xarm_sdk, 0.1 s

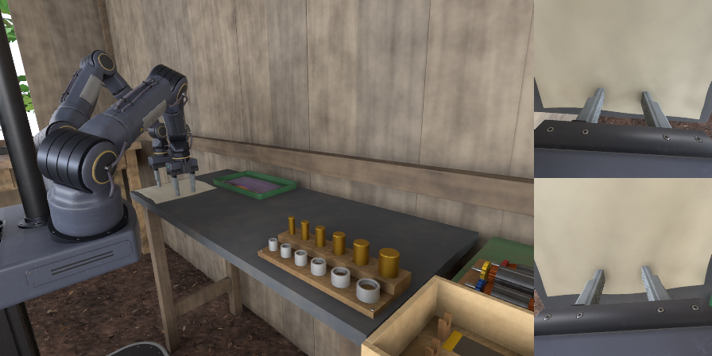R 433 204 13, 0 0 -100, 100 3 0, 54. L 426 389 14, 0 0 -100, -100 -3 0, 54. Base. Camera -17 -922 359, 58 77 -26, 79 -61 -6
right.set_servo_cartesian([433.1, 204.1, 13.4, 179.9, 0.1, 91.5])
right.set_gripper_position(419)
left.set_servo_cartesian([426.5, 388.8, 13.5, -179.9, -0.1, -88.1])
left.set_gripper_position(419)
base.move(0.0, 0.0, 0.0)

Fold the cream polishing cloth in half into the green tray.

right.set_servo_cartesian([433.1, 203.7, 10.7, 179.9, 0.1, 91.5])
right.set_gripper_position(381)
left.set_servo_cartesian([426.3, 389.3, 11.7, -179.9, -0.1, -88.6])
left.set_gripper_position(381)
base.move(0.0, -0.2, 0.0)
